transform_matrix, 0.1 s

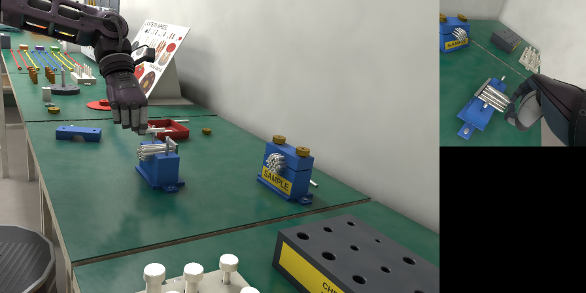R 569 -442 87, 13 5 -99, 39 -92 0, 0, tips 15 30 90, 16 43 92, 5 38 53, -9 36 47, -18 35 42. Base. Camera 635 -1127 312, 12 94 -32, 99 -9 11
matrix: 0.913 0.385 0.131 0.569 0.382 -0.923 0.053 -0.442 0.142 0.001 -0.990 0.087; gripper: 0.000; thumb: 0.015 0.030 0.090; index: 0.016 0.043 0.092; middle: 0.005 0.038 0.053; ring: -0.009 0.036 0.047; little: -0.018 0.035 0.042
base: 0.000 0.000 0.000

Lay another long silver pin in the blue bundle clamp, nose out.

matrix: 0.917 0.378 0.131 0.573 0.374 -0.926 0.053 -0.440 0.141 0.000 -0.990 0.075; thumb: 0.017 0.039 0.086; index: 0.019 0.032 0.082; middle: 0.005 0.038 0.052; ring: -0.009 0.035 0.047
